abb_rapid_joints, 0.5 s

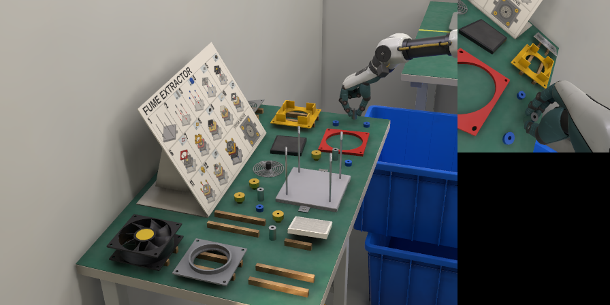R joints 2 55 59 69 -38 -18, 366 -673 36, 0 0 -100, 97 -26 0, 7, tips 15 36 124, 24 57 125, 6 59 125, -10 40 61, -21 39 55. Torso joints 438. Base. Camera 483 1024 893, 13 -85 -50, -99 -12 -6
MoveAbsJ [1.7,55.2,58.7,69.4,-38.2,-17.6], vmax, fine, tool0;
g_MoveTo 7.2;
Set_thumb [15.2,35.6,123.9];
Set_index [23.7,57.0,125.5];
Set_middle [6.0,58.5,124.9];
Set_ring [-9.6,39.9,60.8];
Set_little [-20.5,39.3,55.0];
Set_torso [438.4];
Set_base [0.0,0.0,0.0];

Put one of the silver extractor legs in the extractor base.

MoveAbsJ [-1.1,57.5,62.3,69.6,-38.1,-14.0], vmax, fine, tool0;
g_MoveTo 0.0;
Set_thumb [15.4,43.4,121.8];
Set_index [22.8,52.4,123.6];
Set_middle [5.9,55.1,123.8];
Set_ring [-9.5,40.8,57.0];
Set_little [-20.9,40.4,51.6];
Set_base [-0.1,0.2,0.0];
